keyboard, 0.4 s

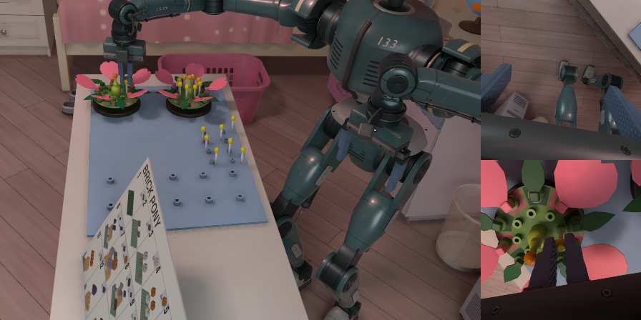R -260 759 1321, 0 100 1, 100 0 -1, 11. L 308 600 777, 0 100 0, -67 0 74, 110. Base. Camera 858, 6 61 79, 99 -10 0

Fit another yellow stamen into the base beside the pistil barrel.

R> z15
